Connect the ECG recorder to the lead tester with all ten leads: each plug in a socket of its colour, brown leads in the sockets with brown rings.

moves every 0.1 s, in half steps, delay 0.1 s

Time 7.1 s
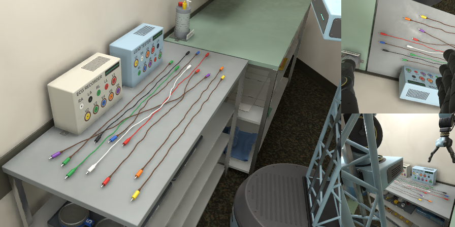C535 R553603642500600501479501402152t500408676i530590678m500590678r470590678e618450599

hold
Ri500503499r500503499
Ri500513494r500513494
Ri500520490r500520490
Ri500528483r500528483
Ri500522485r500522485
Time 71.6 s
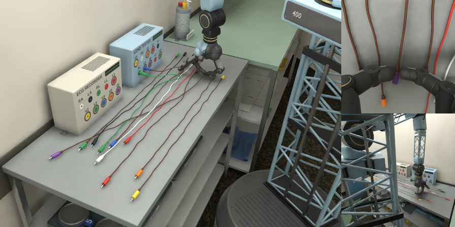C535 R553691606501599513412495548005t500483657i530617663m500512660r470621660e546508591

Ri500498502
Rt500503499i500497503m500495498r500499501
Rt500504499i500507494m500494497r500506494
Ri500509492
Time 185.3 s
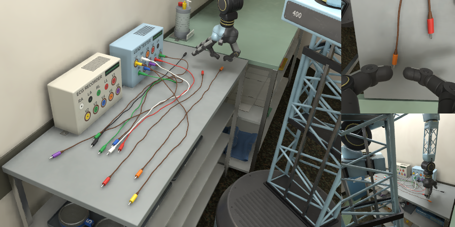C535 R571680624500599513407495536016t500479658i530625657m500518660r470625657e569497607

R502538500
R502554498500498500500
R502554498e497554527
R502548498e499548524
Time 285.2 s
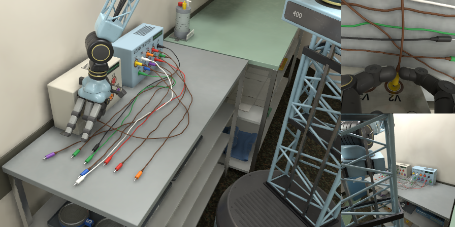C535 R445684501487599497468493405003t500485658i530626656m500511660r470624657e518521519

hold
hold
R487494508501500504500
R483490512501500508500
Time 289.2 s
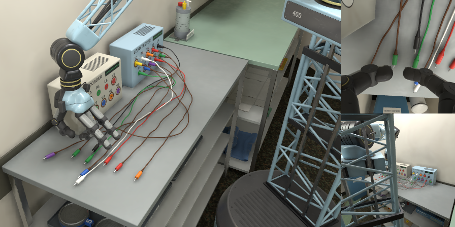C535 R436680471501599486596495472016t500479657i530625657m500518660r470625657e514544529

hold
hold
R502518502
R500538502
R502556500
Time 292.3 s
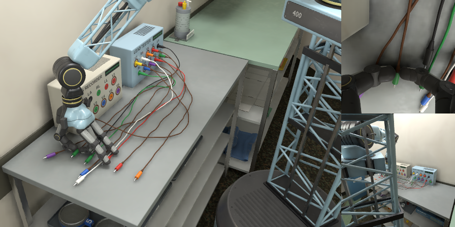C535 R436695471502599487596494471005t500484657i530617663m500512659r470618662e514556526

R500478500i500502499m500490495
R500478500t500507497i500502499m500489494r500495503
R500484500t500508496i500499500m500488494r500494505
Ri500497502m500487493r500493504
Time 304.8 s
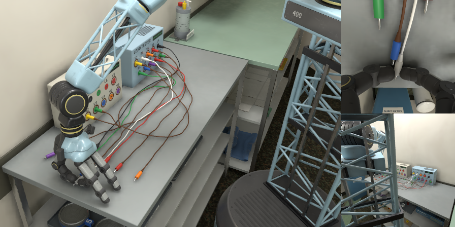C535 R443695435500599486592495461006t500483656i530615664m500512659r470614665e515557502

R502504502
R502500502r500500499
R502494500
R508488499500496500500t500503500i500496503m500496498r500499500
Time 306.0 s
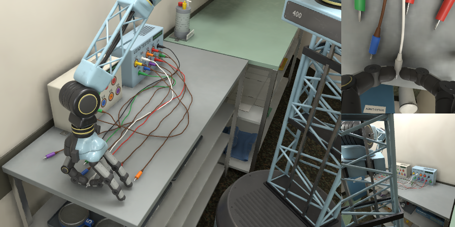C535 R453693432502599487598495479005t500484657i530611668m500512660r470610668e514550503

R506512497
R502508500500498500500
hold
hold
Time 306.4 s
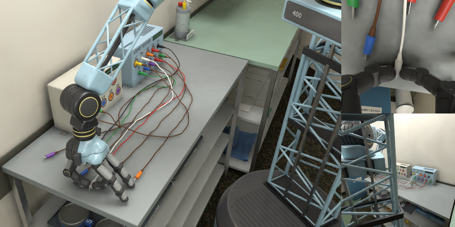C535 R454695431503599487598494482005t500484657i530611667m500512660r470610668e514552503

hold
Rt500502499m500497499
Rt500501500m500499500
Rt500499500i500501500m500501500
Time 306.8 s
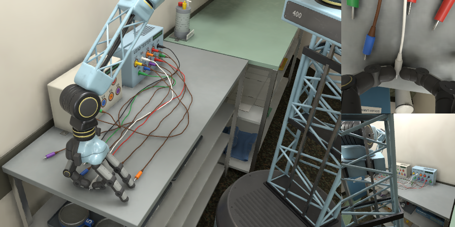C535 R454695431504599487598494482005t500484657i530611667m500512660r470610668e514552503

Ri500501500
Rt500498500i500499500
Ri500501499m500501500
Rt500496500m500504500
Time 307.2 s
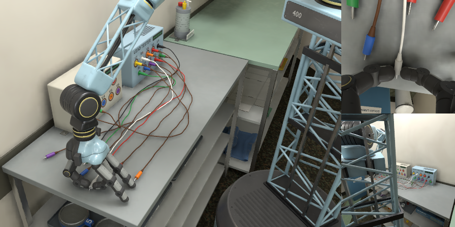C535 R454695431503599487598494482008t500482658i530613666m500513660r470610668e514552503

Rt500495500i500498501
Rt500495500
Ri500496502
Ri500496503
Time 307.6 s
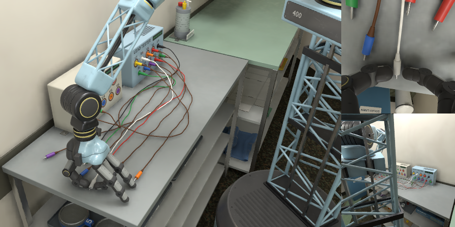C535 R454695431503599487598494482015t500479657i530614666m500517660r470610668e514552503

Rt500498501i500496503
hold
Rt500499501i500495503
hold
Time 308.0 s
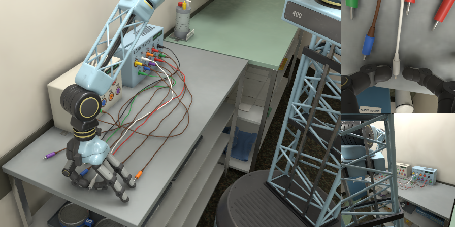C535 R454695431503599487598494482017t500477657i530613666m500517660r470610668e514552503

Rt500500501i500495503
hold
R498498500
R498480500t500501501i500495503
R497458504500502502500t500501500
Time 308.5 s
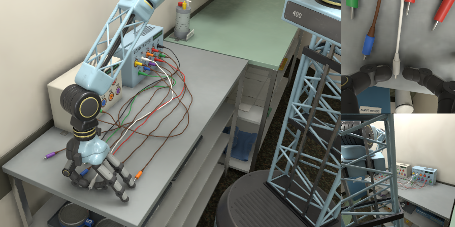C535 R454695431503599487598494482017t500478658i530612667m500517660r470610668e514552503

R487440526500512502500t500502500i500502499m500501500r500503498
R478436551500524500500i500509494r500508494
R474448566500530500500i500513491r500511492
R476466566500528500500i500511491r500510492
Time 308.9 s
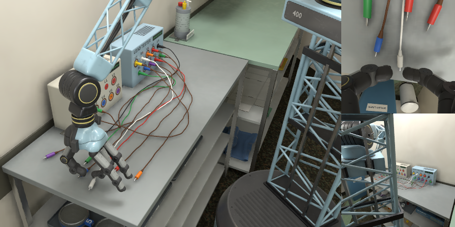C535 R452685436501599487596495474016t500479658i530611667m500518660r470613666e515542507

R482486549500520498500i500508494r500507495e501486536
R486498532500514498500i500505496r500504497e499500522
R494504515r500502498e499504510
Re500500502
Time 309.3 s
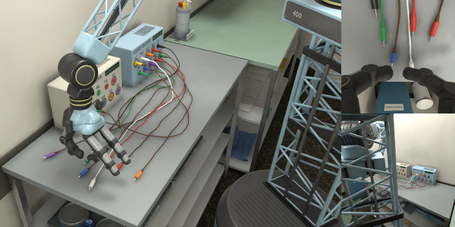C535 R448680447500599486591494459016t500479658i530624657m500518660r470624658e515537514

Ri500501499
Rr500505496
R500504500r500505496
R500520502
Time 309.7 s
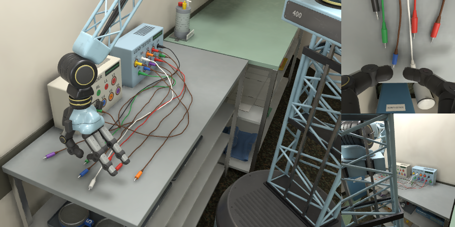C535 R448681447500599486591495458016t500479658i530623658m500518660r470620661e514537514

R500538502
R499550504500502500500
R500554502
R500548502
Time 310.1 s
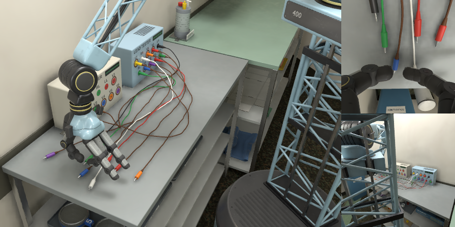C535 R448687448500599486590494458016t500479658i530623658m500518660r470625657e514542513

R500540502
R500526502
R502518500
hold
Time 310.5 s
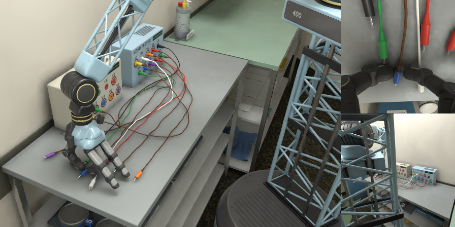C535 R447695448499599486590495457015t500480657i530623658m500518660r470625657e514549512

Rt500499501
R504508499500500500500
Rt500498502
hold
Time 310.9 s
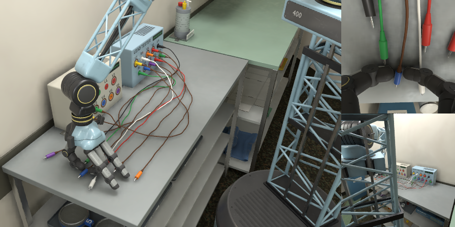C535 R447695448499599487590496457015t500480656i530623658m500518660r470625657e514549511

Rt500500502m500499500
Rt500503502m500496501
hold
Rt500503501m500495500
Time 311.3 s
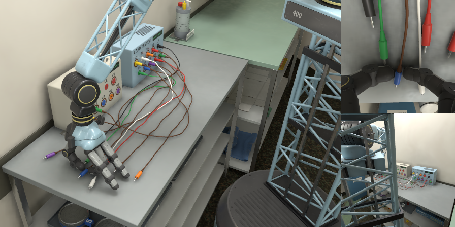C535 R447695448498599487590496457013t500481657i530623658m500517660r470625657e514549511

Rt500503501m500495500
Rt500498501m500499500
Rt500501500i500500499m500495498r500499501
Ri500499501r500497502
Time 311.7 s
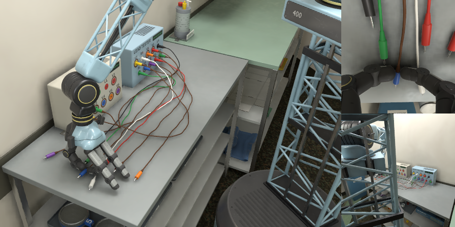C535 R447695448499599487590496457007t500483657i530623658m500513660r470625657e514549511

R502506500t500502500i500499501
Rr500497502
Rr500497503
hold
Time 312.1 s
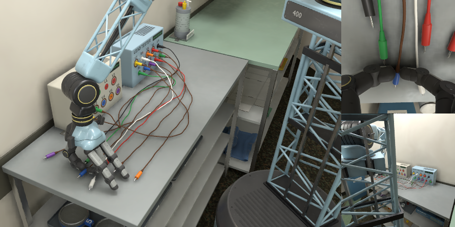C535 R447695448499599487590496457006t500483656i530621660m500512659r470621660e514549511

hold
R504502499
R504498499i500499500r500501499
R502490500
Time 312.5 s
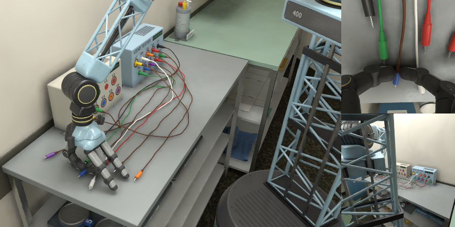C535 R447695448499599487590495457006t500483657i530622660m500512660r470619662e514549511

R500482500m500496498
R500476500t500503499i500497502m500496498r500499501
R500478500i500496503r500497502
R500486500i500497503r500498502
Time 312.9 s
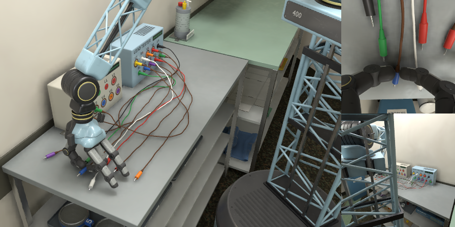C535 R448692448499599487590495457005t500483657i530620661m500512659r470620661e514546512

R500494500i500497502m500495498
Ri500498502r500498501
Rr500501499
Ri500507494r500508493
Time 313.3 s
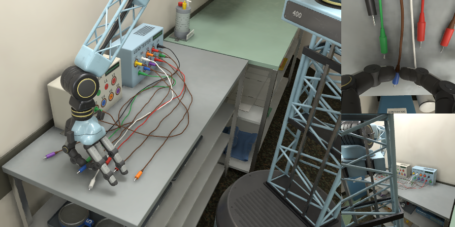C535 R447691448499599487590495457005t500483657i530616664m500512660r470616665e514545512

Ri500511491r500508493
Rr500508493
Rr500505495
hold
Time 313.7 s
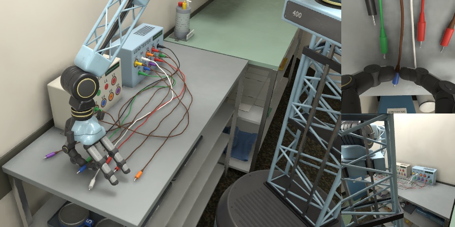C535 R448691448499599486590495457005t500483657i530626656m500511660r470622659e514545512

hold
hold
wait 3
Rt500504499i500497503m500494498r500496504
Rt500508496i500493506m500488493r500493506
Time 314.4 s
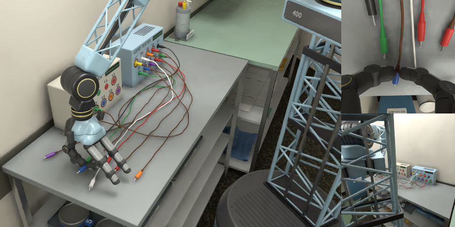C535 R448691448499599487590495457005t500483657i530627655m500511660r470626655e514545512

Rt500511494i500491508m500483490r500493506
Ri500492507r500492506
Rt500511494i500492506m500483490r500492506
Ri500491506r500492506
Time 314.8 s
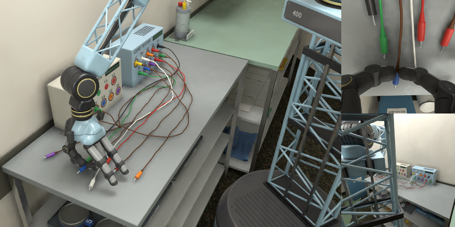C535 R448691448499599487590495457003t500484657i530618663m500511659r470617663e514545512

Ri500493505r500492505
Ri500492505r500492505
Ri500492505r500492505
Ri500493504r500492505
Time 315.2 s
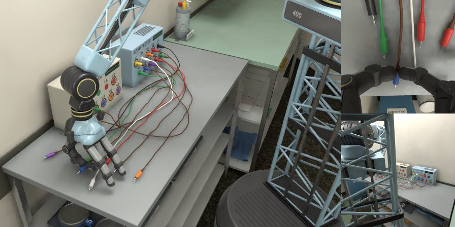C535 R448691448499599487590495457003t500484658i530608670m500511660r470608669e514545512

Ri500494503r500492505
Ri500495502r500491504
Ri500495502r500493503
Ri500495502
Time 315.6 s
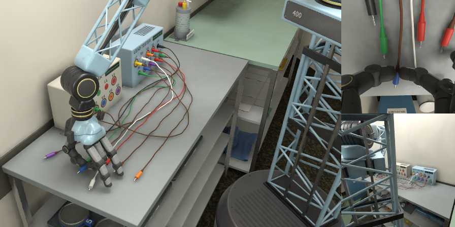C535 R448691448499599487590495457003t500484658i530600674m500511660r470597675e514545512

hold
hold
Ri500516491r500515492
Ri500522487r500522487
Ri500521486r500521486
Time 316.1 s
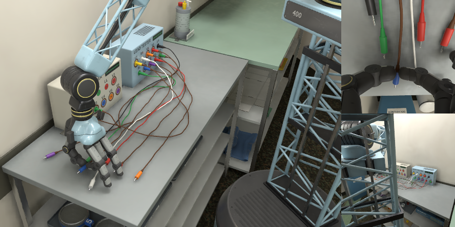C535 R448691448499599487590495457003t500484658i530609669m500511660r470607670e514545512

Ri500517487r500517487
Ri500511491r500511491
Rr500507495
Rr500504497
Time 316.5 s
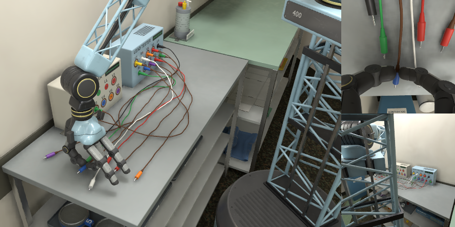C535 R448691448499599486590495457003t500484658i530625657m500511660r470623657e514545512

hold
hold
R503482508500508500500
R506464515500518500500
R508452533500532500500
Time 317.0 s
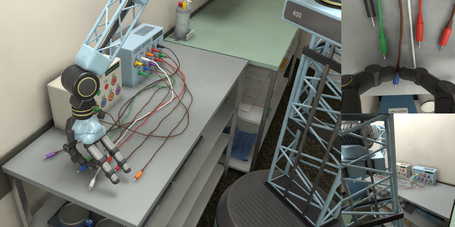C535 R448687450498599487588495452003t500484658i530626656m500511660r470626656e514540513

R512458551500542498500
R516462577500552498500
R518466596499558496500
R521468616498562496500
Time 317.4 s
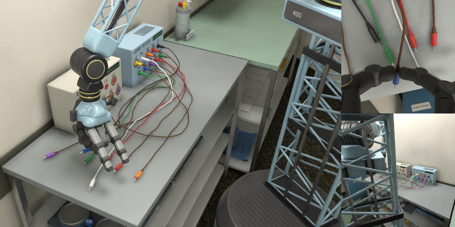C535 R451679464494599487566494425003t500484658i530626656m500511660r470626655e517525518

R524474626498560498500
R527480632498560498500
R529488631500558498500
R531496631499558496500
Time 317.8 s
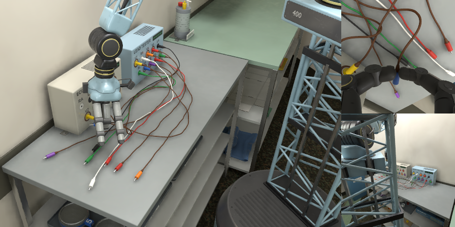C535 R456675487490599488533492406003t500484658i530626656m500511660r470626655e520514526

R534504627498560498500
R534512609498558498500
R531520587500554500500
R523528558500546500500
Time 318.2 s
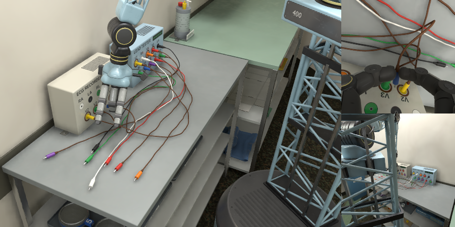C535 R463677513486599491487490401003t500484658i530626656m500511660r470626655e523507535

R515532538500538500500
R505532524500524500500
R498528512500514500500
R495516507
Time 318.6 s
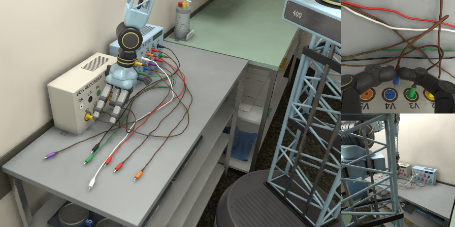C535 R465684519485599494468489406003t500484658i530626656m500511660r470626655e522511534

hold
hold
hold
R487498506499504494500
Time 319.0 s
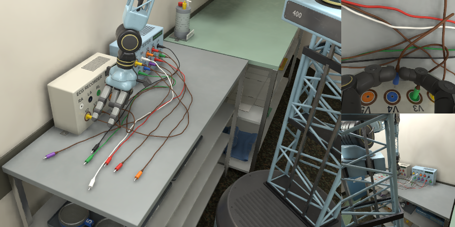C535 R464684519485599494467489406003t500484658i530626656m500511660r470626655e521511534

R475496513499506490500
R470498518
R475500513
R479498509
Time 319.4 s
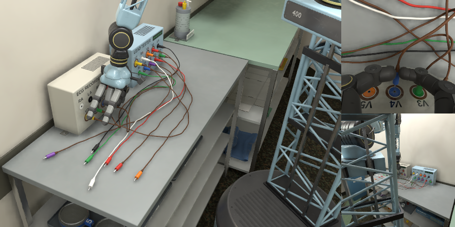C535 R459684522489599494464490407003t500484658i530626656m500511660r470626655e521514537

R483498506
R483498508501502504500
R485498508501502506500
R487496506
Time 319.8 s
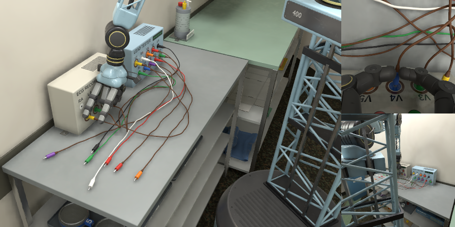C535 R456684523487599494464490407003t500484658i530626656m500511660r470626655e521515538

hold
hold
hold
R489496507500498502500
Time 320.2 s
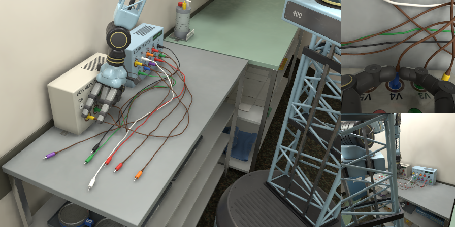C535 R456684523485599495464490407003t500484658i530626656m500511660r470626655e521515537

R483494510503498506500
R479492511503496508500
R477492511
hold
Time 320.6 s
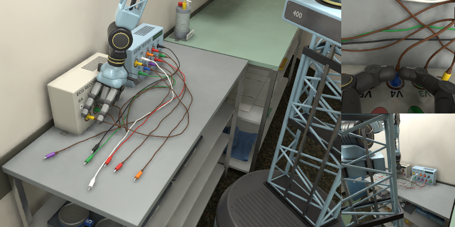C535 R455684524481598497466490406003t500484658i530626656m500511660r470626656e521514534

R483492508r500501499
hold
Rr500502498
Rt500508495m500487492r500501500
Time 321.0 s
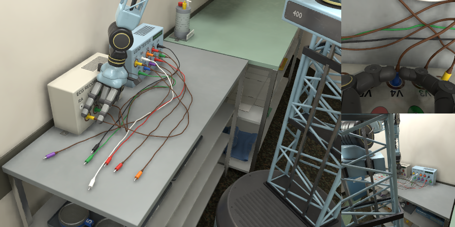C535 R454684524481598497467490406003t500484658i530626656m500511660r470626656e520514534

R489492505t500503499m500495498
R494492503t500499500m500500501r500499501
R498494500m500501500
R502494500t500499499r500497502
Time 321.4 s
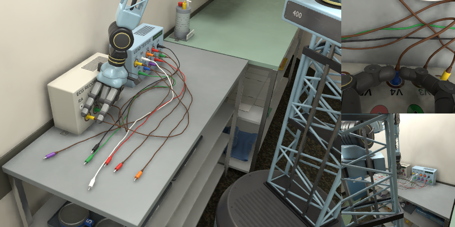C535 R454683524480598497467490406006t500483659i530626656m500512661r470626656e521513534

Rt500499499m500501499r500497503
R502492502t500497500m500503500r500497503
R504486499t500495500m500506500r500498502
R507478495500500500500t500497500i500499501m500506500r500499500
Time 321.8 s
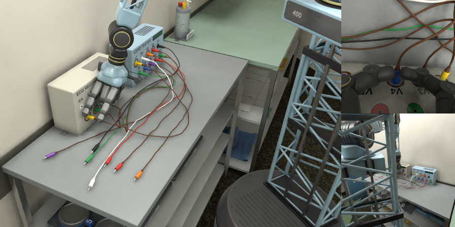C535 R455682524481598496466490406011t500481658i530626656m500514660r470621660e521512534

R514476486500492500500r500505495
R521476475500484498500r500505495
R522482465500472498500
R522488455500462498500r500503497
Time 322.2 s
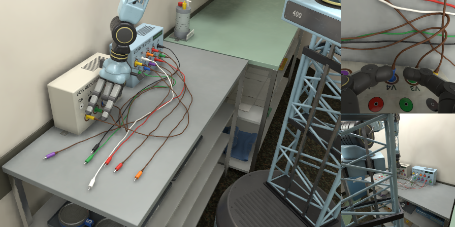C535 R458677520482598495477490403016t500479658i530625657m500518660r470620661e523507534

R527498440500452498500
R529500430500446498500
R534504421502444498500r500503497
R538504417502444500500r500503497
